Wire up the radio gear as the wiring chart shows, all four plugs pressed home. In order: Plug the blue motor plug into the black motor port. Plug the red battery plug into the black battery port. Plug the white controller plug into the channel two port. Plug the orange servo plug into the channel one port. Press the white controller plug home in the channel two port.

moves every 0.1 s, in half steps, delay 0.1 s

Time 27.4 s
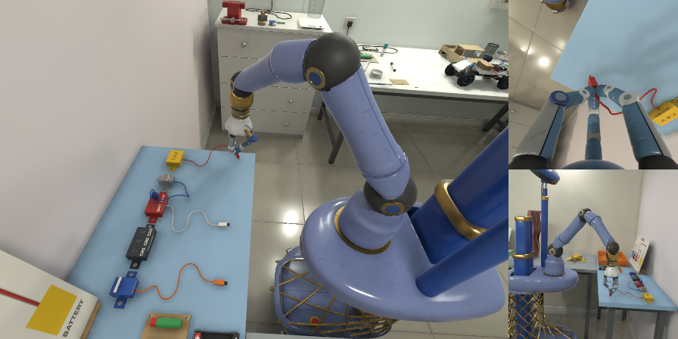C546 R494644416494600500400494495000t500494645i509507647m494505646e537540357

Ri496495497
hold
Rt500503498
Rt500505496
Rt500507495
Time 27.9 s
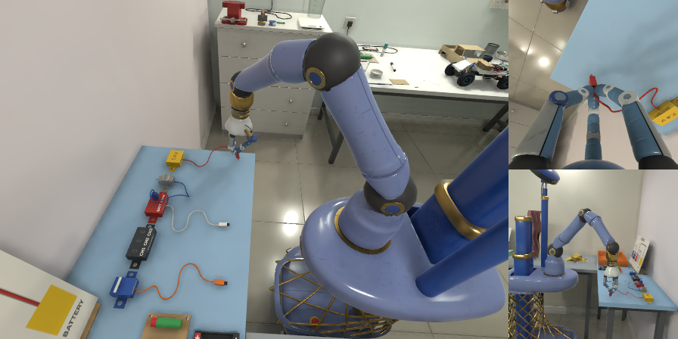C546 R494644416494600500400494495001t500493645i509506647m494504646e537540357

Rt500509494
Rt500506497i496495497
Rt500503499
hold
Rt500502499
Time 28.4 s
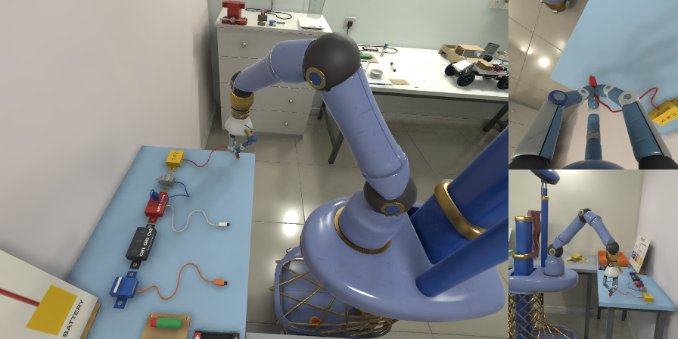C546 R494644416494600500400494495001t500493645i509506647m494504646e537540357

hold
hold
R492486490t500503499
R480470479500498502500
R467458459499488504500
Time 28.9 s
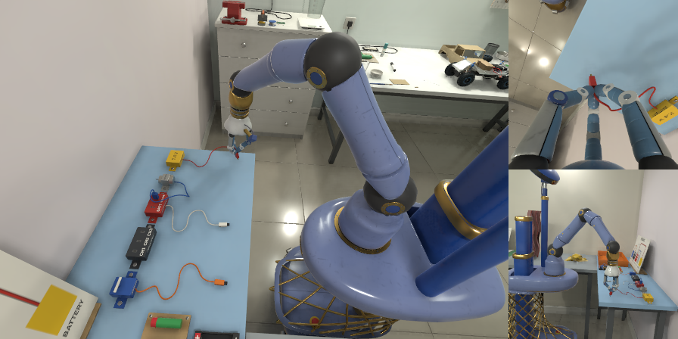C546 R491640413493600500400493494001t500493646i509506647m494504646e538539356

R458458445499476506500
R451464429500468508500t500504498
R448472418500464508500t500507497
R448480409500462508500t500509496e510488467
R448488409500462510500t500510495e507492469
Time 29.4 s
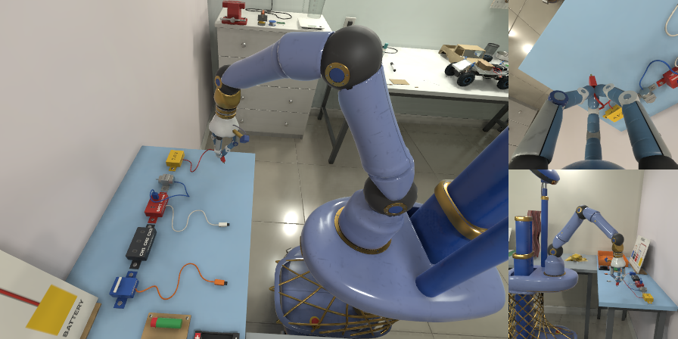C546 R478633393487599497408487464000t500494646i509507647m494504646e542535349

R448494409500462510500t500511495
R448496409500464510500
R448500409500464510500
R448504409498462510500
R442506414498462510500
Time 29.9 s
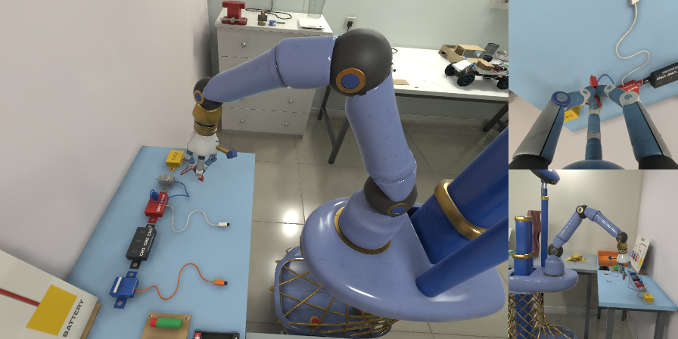C546 R465633371481598492424480439000t500496646i509508647m494505646e542535343

R437508419500464510500
R428512433500464510500
R418514449500464510500t500500498
R412514471500466510500i496494497
R417512486498472510500
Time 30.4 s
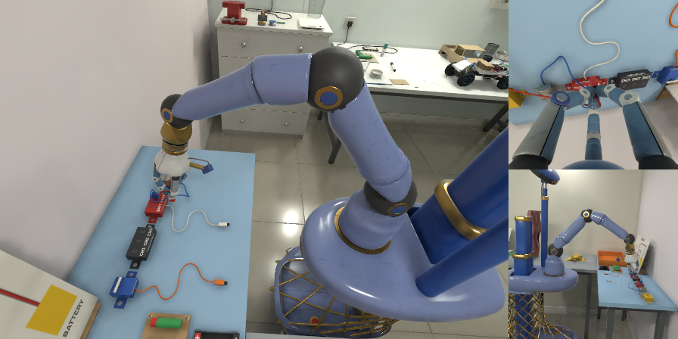C546 R443636356477596485451475416001t500493645i509506647m493503646e531544342

R431508498498484508500t500502499
R448506502499494504500
R473502500i496496497
hold
hold
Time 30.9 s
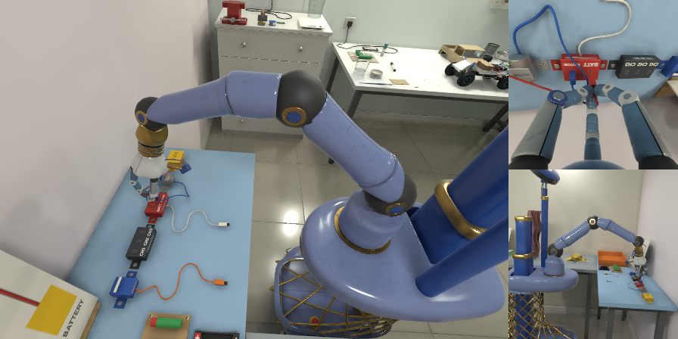C546 R434637356476596483456474414001t500492646i509505647m493502646e523552345

hold
R499504498502504507500i496496497
R501508496504508511500
R503506497502508511500
R502502499501504504500
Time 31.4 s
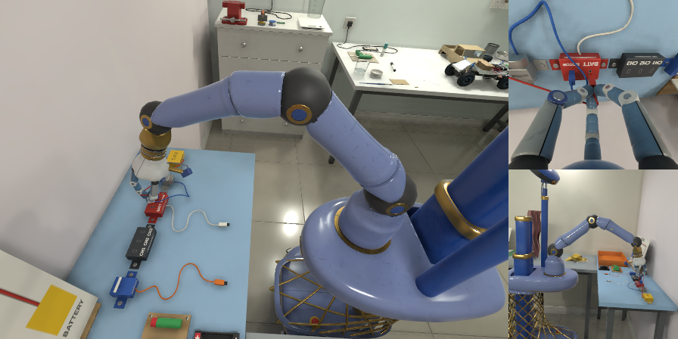C546 R434639355470594486454472416001t500492646i509505646m493502646e525549344

hold
Ri496495497
hold
hold
R502500500500498500500
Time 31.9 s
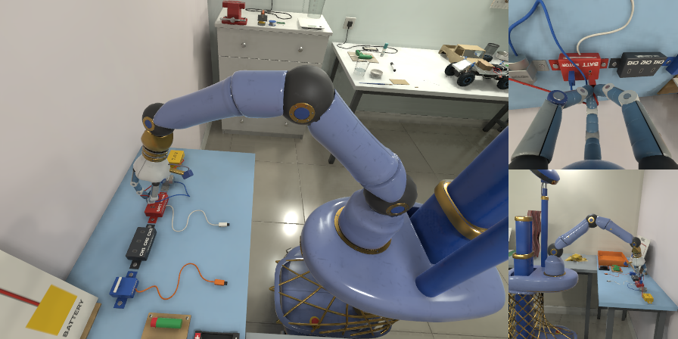C546 R434639355470594486454473416001t500492646i509505646m493502646e525549344

R504502501
R502504500498498500500
R500506500e497504495
R498506501
R496506499
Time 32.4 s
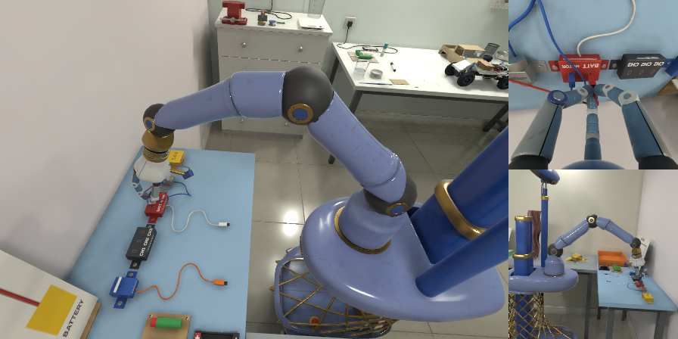C546 R434640355470594485455472415001t500492646i509505646m493502646e525550343

R498506500
R500508500
hold
Rt500504498
Rt500508497
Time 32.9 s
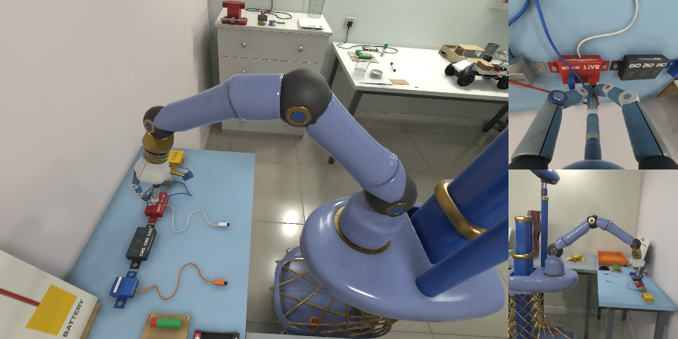C546 R434641355470594485455472415001t500492646i509505646m493503646e524550343

Rt500511495
R500504500
R500510500t500506497
R500518498t500503498i496494497
R500522498
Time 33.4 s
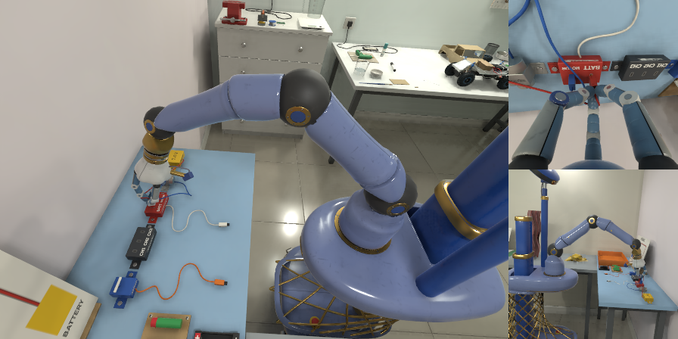C546 R434642355470594485455472415001t500494645i509507647m493504646e524551344

R500526500t500504498i496494497
R498524500t500505498
R498520500
Rt500505498
R499514498
R499506498
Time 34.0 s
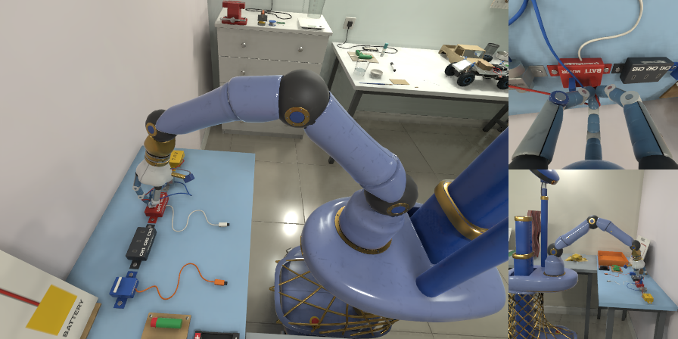C546 R434644356470594485455472415001t500495645i508508646m493505646e524551344

R499496498
R499492498
R500490498i496494497
R500490498i496495497
hold
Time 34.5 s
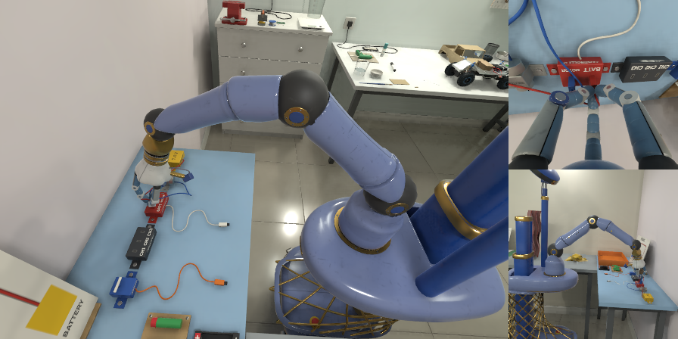C546 R434642355470594485455472415001t500493646i509506646m493504646e524551344

hold
hold
R500496500487538495500t500491500i504502500m494504500
R500496500476578488500t500489500i506502500m492505500
R502496500471596483500t500489500i506503500m491506500
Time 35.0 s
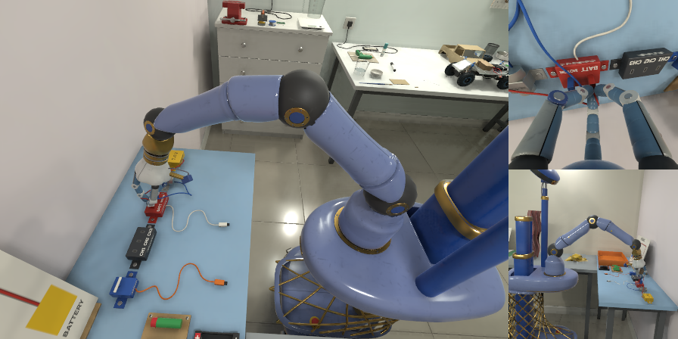C546 R433642355470594485428467439012t500485646i512507646m488505646e524551342

R502498500469596482500t500495500i503501500m493506501
R500502500469598484500t500501500
R500502500469598484500i499500500e494508474
R500502500469596482500m500501501
R500500500469596482500m503498500
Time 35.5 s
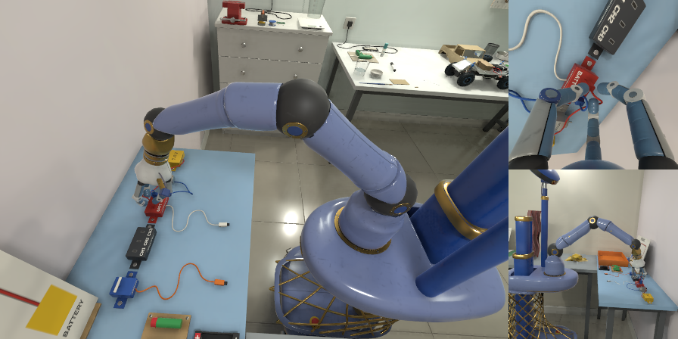C546 R433642355470594485407475526018t500484646i513508646m483510647e522552336

R500500502469598484500
R500500500471590485500
R502496500482558490500m502497500
R502492500493524496500m502496500
R502486499
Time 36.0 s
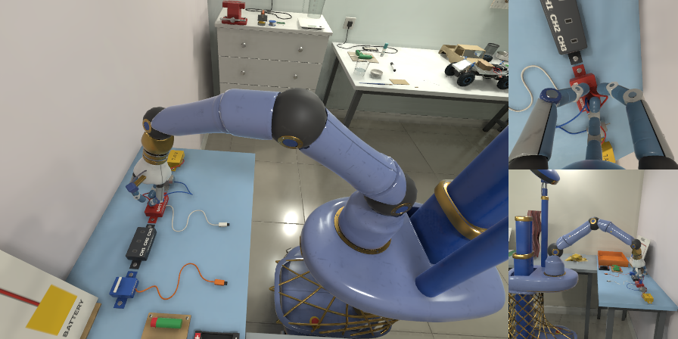C546 R433641355470594485433490573015t500484646i513508646m488510647e522554333

R502482500m501495499
Rm500496499
R500494500
hold
Rm499499500
Rm499501500
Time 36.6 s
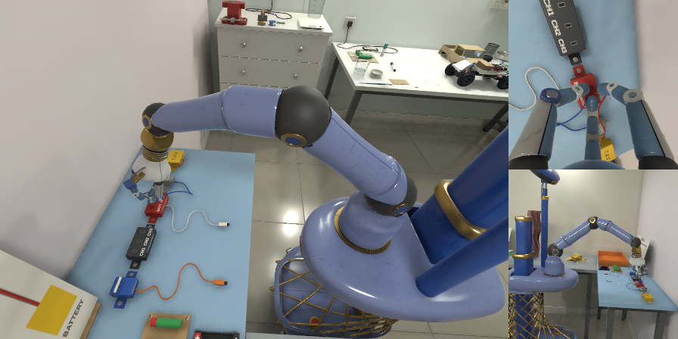C546 R434639355470594485432490573014t500484646i513508646m488505646e523553333

Rt500497500i503501500m496504500
R500498500t500491500i508504500m491507500
R500496500t500486500i512507500m486509500
R500492502t500483500i515509500m480512500
R500484502t500483501i516509501m476514500
R504464501500498500500t500489500m479513499
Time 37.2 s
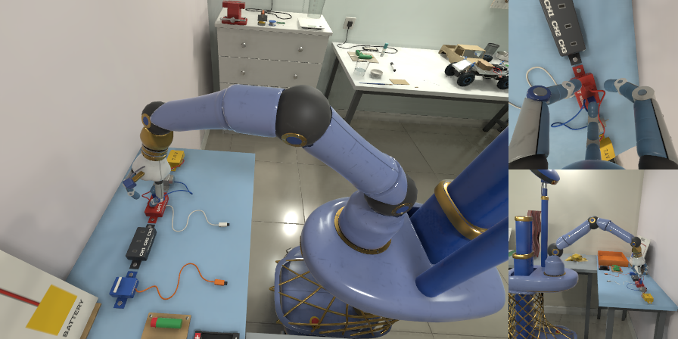C546 R433636355470594485432490573058t500463647i530518647m466520646e523552333

R511446496502494499500m484510499e516482492
R535448492507484498500m495503500e530470487
R561464486510472494500m505497501e541460485
R578486484512464493500m509494501
R582504483513462491500m508495501
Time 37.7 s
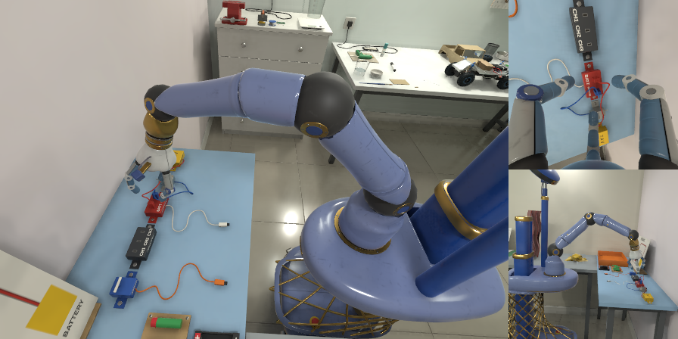C546 R445627353475596486420488559067t500460646i535520647m461523646e532543330

R583516481514464491500
R584518483514464491500
R585518481513462491500
R585520481513462491500
R583524481514464491500
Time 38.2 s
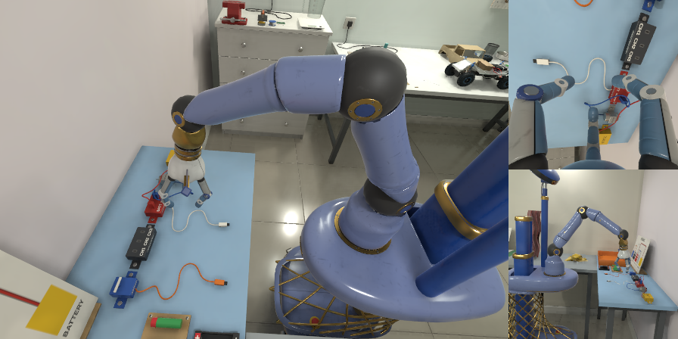C546 R466632348485598491405488529064t500460646i535520647m465520647e544534328

R580530482514464491500
R569542486513464491500
R554554488513466491500
R530556493510474494500
R514548495507484496500e479514485
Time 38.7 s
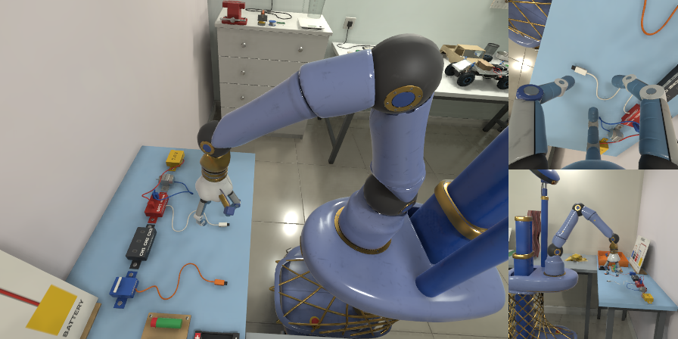C546 R482643345493600499400493498064t500460646i535520647m465520647e549532327

R504528499503492497500e482512488
hold
hold
hold
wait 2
R496516499500500502500
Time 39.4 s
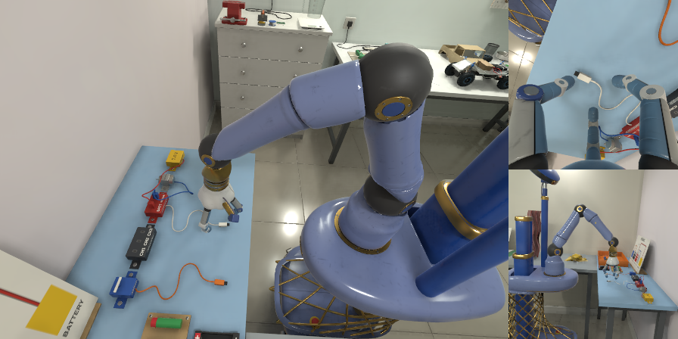C546 R483647345494600500400494495064t500460646i535520647m465520647e547533325

R494532499
R494534499
R498524500
R500516500
R500510500
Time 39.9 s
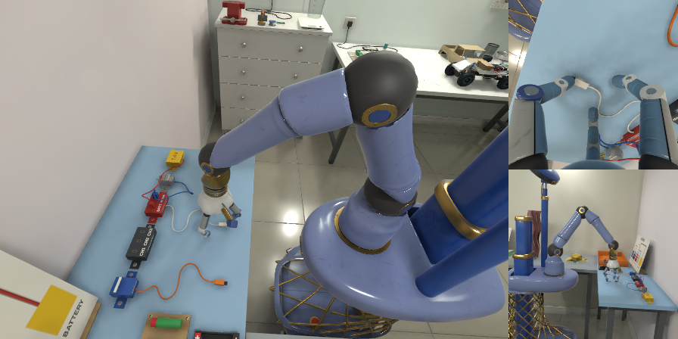C546 R482653345494600500400494495064t500460646i535520647m465520647e543536325

R500506500
hold
hold
Rt500501501
Ri491495500m508495500
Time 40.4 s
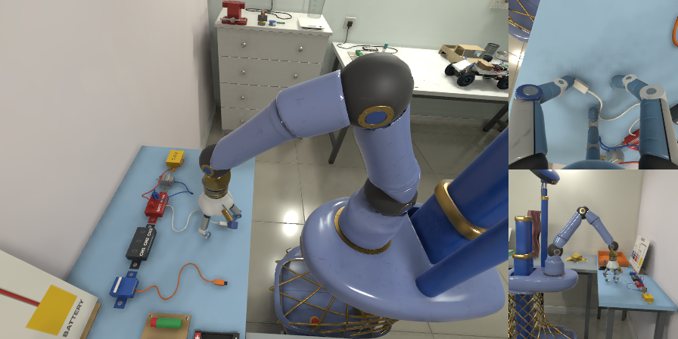C546 R482654345494600500400494495064t500459646i535520647m465520647e542536325

Ri492496503m507496503
Ri492496503m507496503
Ri491495501m508496502
Ri488493499m511494500
Ri487492497m512493498
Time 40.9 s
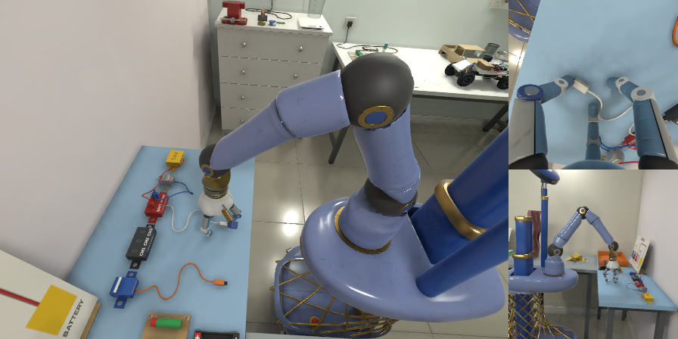C546 R482654345494600500400494495047t500459647i523513649m476514649e542536325

Ri487493497m512493497
Ri487493496m513493496
Ri489494496m512493496
Rm509494497
hold
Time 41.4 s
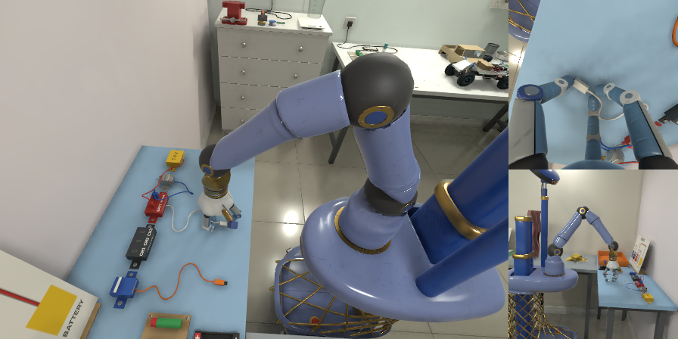C546 R482654345494600500400494495023t500459647i507504645m492505645e542536325

Ri497498499
hold
R500502500
R500496500
R500486500
R500474500
R500464500
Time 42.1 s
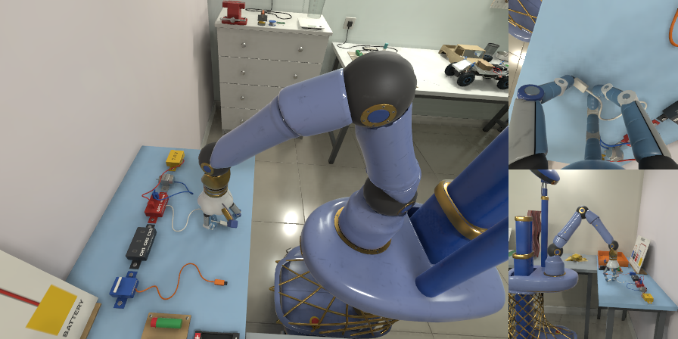C546 R482651345494600500400494495021t500460647i507503645m492503646e544535325

R500462500
R500464500
R500478500
hold
hold
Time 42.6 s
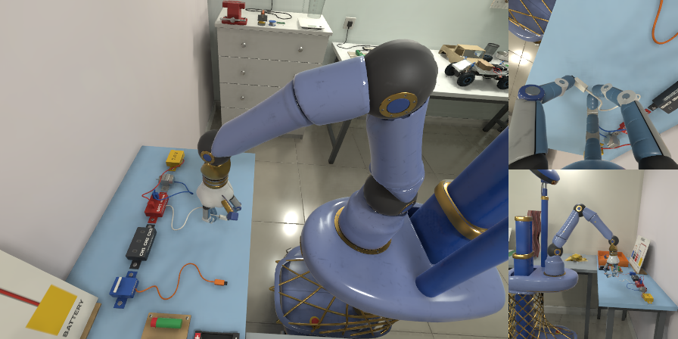C546 R482644345493600500400493495021t500460647i507502645m492503645e548533326

R500500500
hold
hold
hold
hold
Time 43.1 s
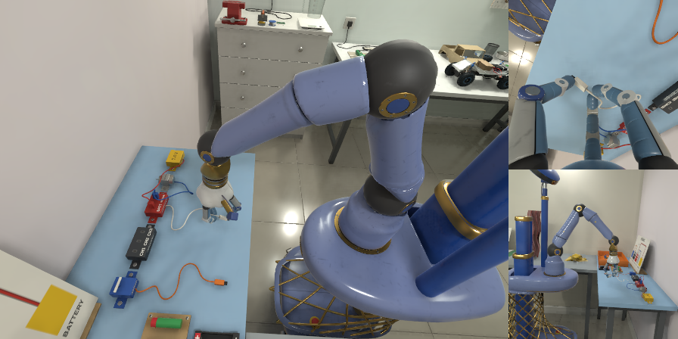C546 R482644345493600500400493495021t500460647i507502645m492503645e548533326

hold
hold
hold
hold
hold
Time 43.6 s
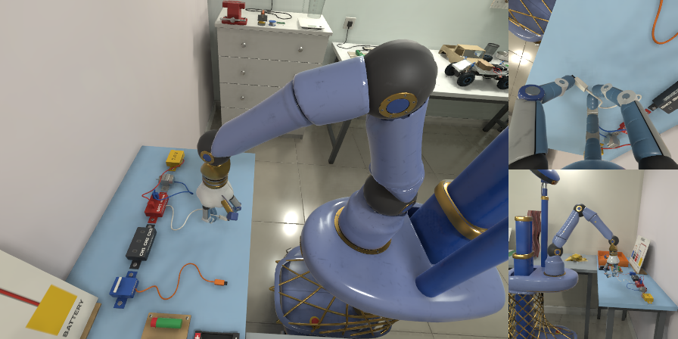C546 R482644345493600500400493495021t500460647i507502645m492503645e548533326

Rt500511500
Rt500505503
Rt500506503
Rt500506502
Rt500509500
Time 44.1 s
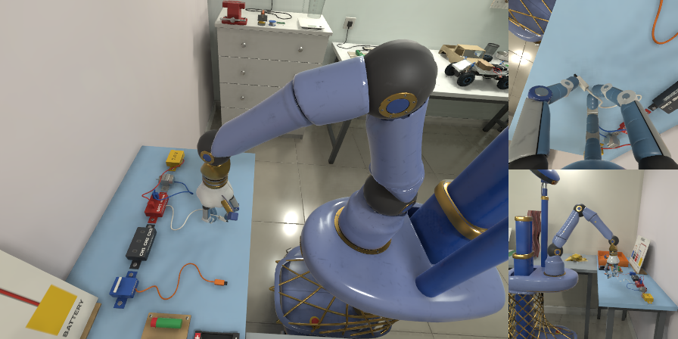C546 R482644345493600500400493495015t500470650i507502645m492503645e548533326

Rt500511499
Rt500511499
Rt500511498
Rt500512498
Rt500512496
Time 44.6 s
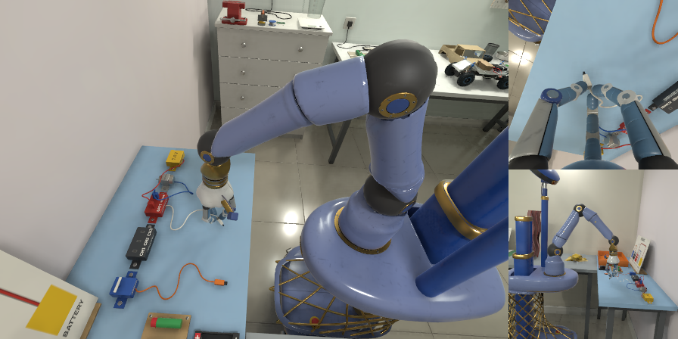C546 R482644345493600500400493495004t500486648i508503646m493503645e548533326

Rt500512496
Rt500513495
hold
Rt500506497
Ri496496498
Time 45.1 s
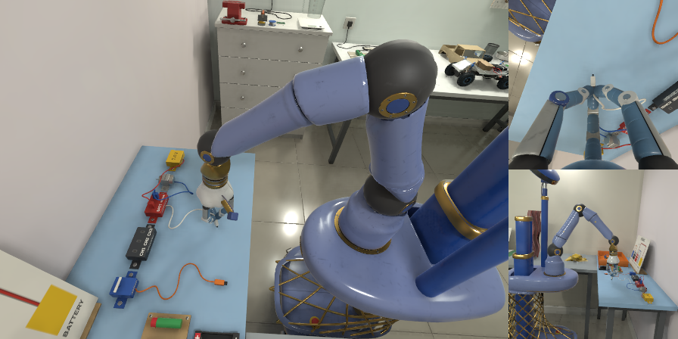C546 R482644345493600500400493495000t500493646i507505646m493504645e548533326

Ri494494496
Rt500503498i496496497
Rt500505497i495496497
Rt500508496i492494495
R500498500t500510495
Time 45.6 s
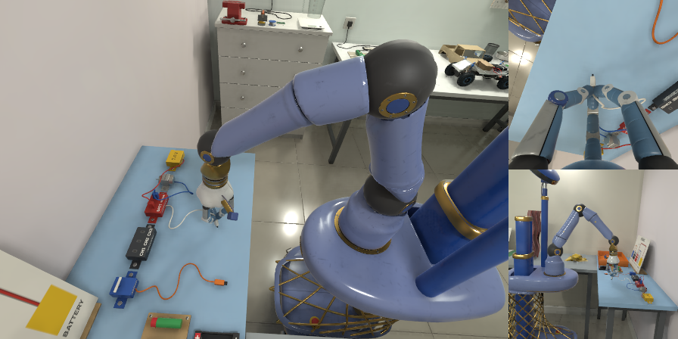C546 R482644345493600500400493495000t500492646i507504646m493503645e548533326

R492486498t500512494i491493494
R482472496500498500500t500513493i492493494
R466458494503488503500t500514492i492492494
R450450492507476506500t500514491i493491494
R432454494508468508500t500514490i494489494
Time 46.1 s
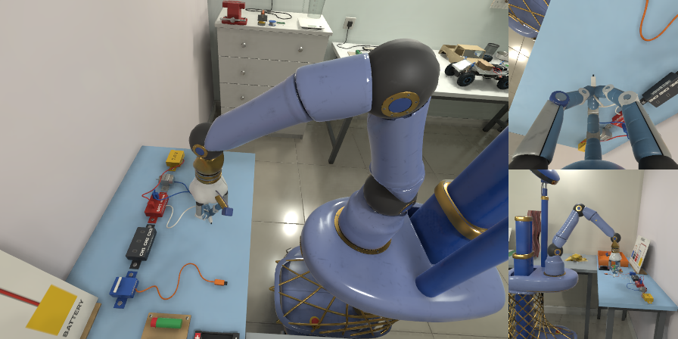C546 R475636344491600501401492486000t500494646i507506646m493504645e549532326

R420466499508464508500i494488494
R413478504508464508500e454528493
R411488503508464508500
R410500499508464510500
R413508496508464510500
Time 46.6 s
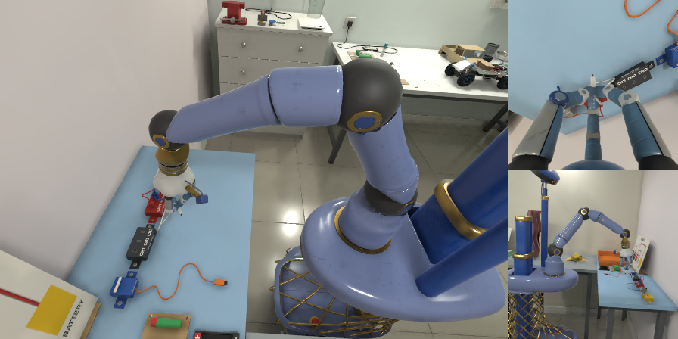C546 R450631344484599505413488452000t500494645i507506646m493504645e537540325

R419510478508464510500
R427510454508464510500
R441512437508464510500
R453512429508466510500
R467518441506476508500
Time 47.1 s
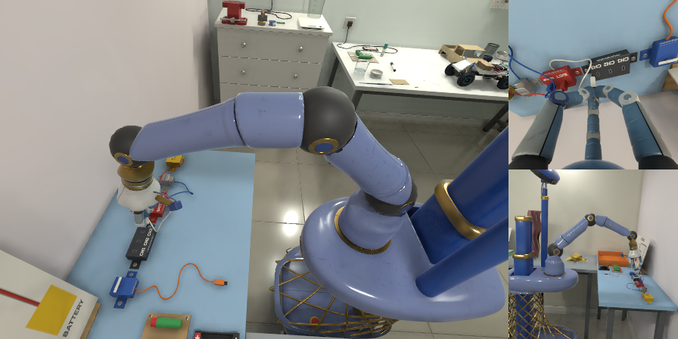C546 R435634333476597506431488428000t500495645i507506646m493504645e528549322

R480524462
R490520483
R497510495
R500502498500498502500
hold
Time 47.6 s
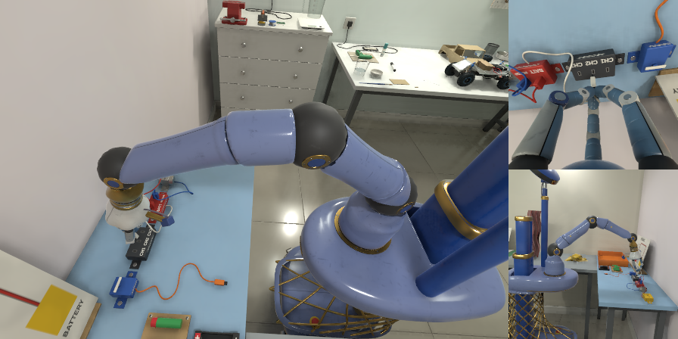C546 R432638327474596506435487425000t500495645i507506646m493504645e526552320

hold
hold
R501500502495492503500
R505504505490482506500
R506506508488478507500
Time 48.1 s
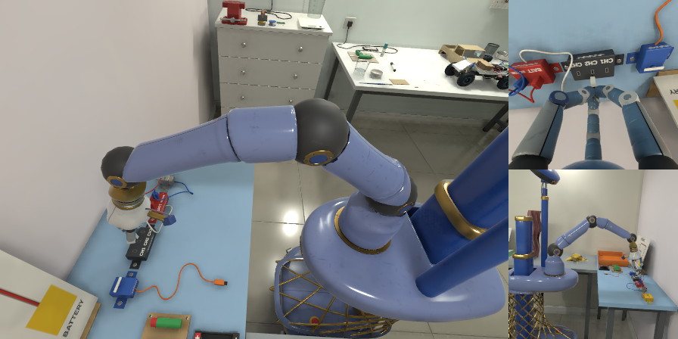C546 R432638328472596502440484421000t500495645i507506646m493504645e527550323

R505504505488478505500
R503502503493486504500
hold
hold
hold
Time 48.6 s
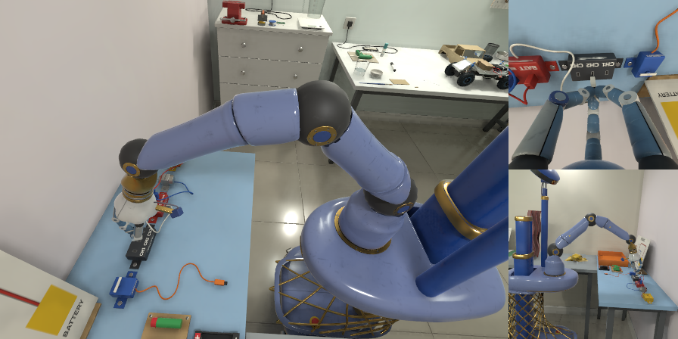C546 R433639328469595494449478417000t500495645i507506646m493504645e528548328

R500504500497500497500
R500508500495498497500
R498510500
R498506500
R496506499
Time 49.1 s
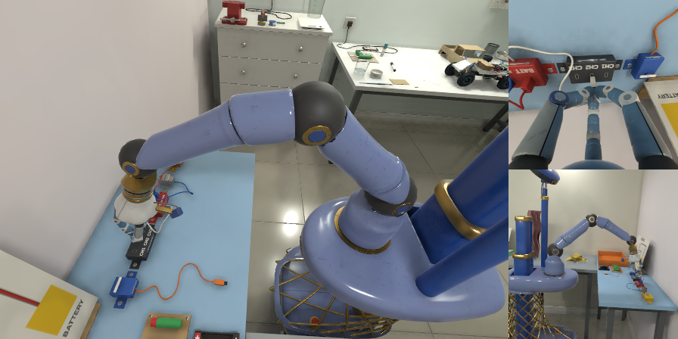C546 R433641328470595491450476417000t500495645i507506646m493504645e526549329

R496506501
R498508501
R500508500
R500508500
Rt500501500i494493496
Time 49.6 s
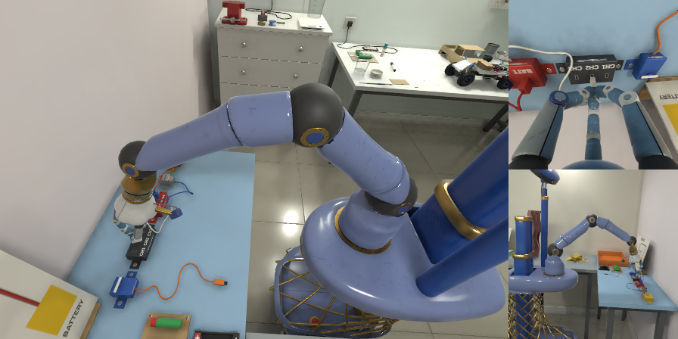C546 R432642328470595491450476417000t500495644i507506646m494504645e526550329

Rt500501501i494491496
Ri495489495
Ri495488495
R500514498
R500520498500500498500t500502500i495488494
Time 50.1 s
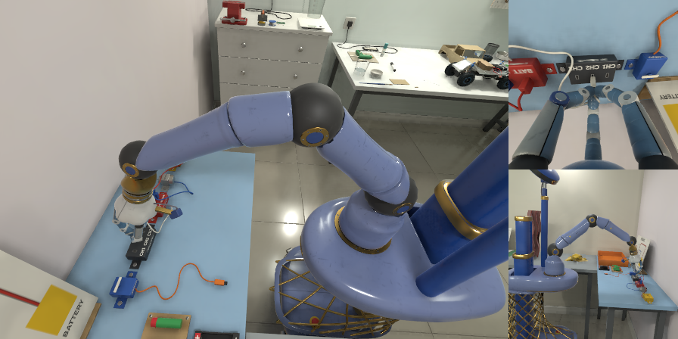C546 R432642328470595491450476417000t500494646i507506646m493504646e526550329

R500524498
R499526498
R499522498t500501499i495495497
R499522498i493492495
Ri493491494
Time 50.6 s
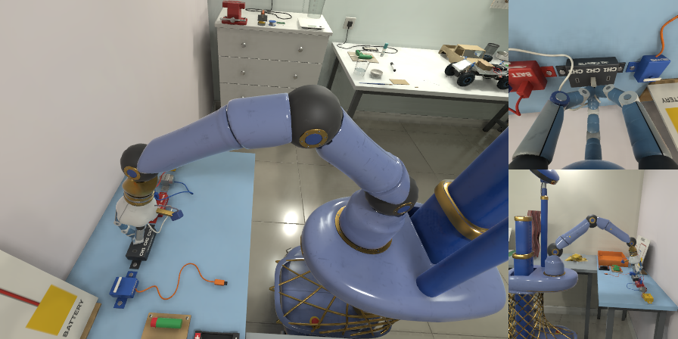C546 R432643328470595491450477417000t500495645i507507646m493504645e525550329

R499518498i494489495
R499510498i495488495
R499500498
R499496498e502500490
R498494500i495496497
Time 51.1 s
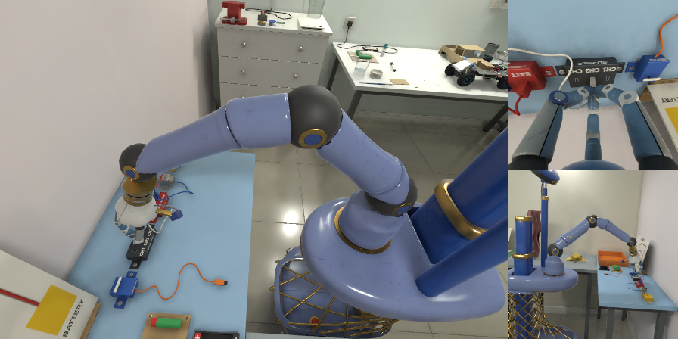C546 R432643328471595491450477417000t500493646i507505646m493504646e525550329

Ri493495496
Ri492494496
Ri494496497
Ri492494495
Ri491494494
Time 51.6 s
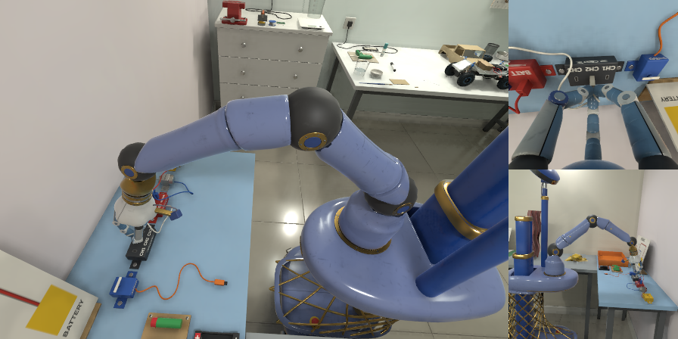C546 R432643328471595491450477417000t500493646i507504646m493504646e525550328

Ri492495495
Ri491494494
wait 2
R500506502
R500514502
R500520500
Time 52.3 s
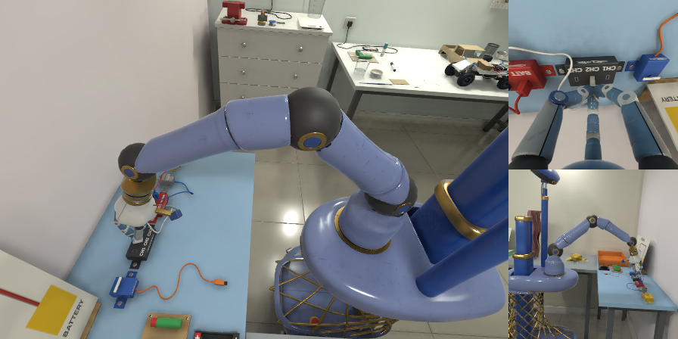C546 R432643328470595491450477417000t500493646i507505646m493504645e525551328

R500524500t500502499
R500526498i492493494
R499526498i492491495
Ri494490494
R499522498i495489495
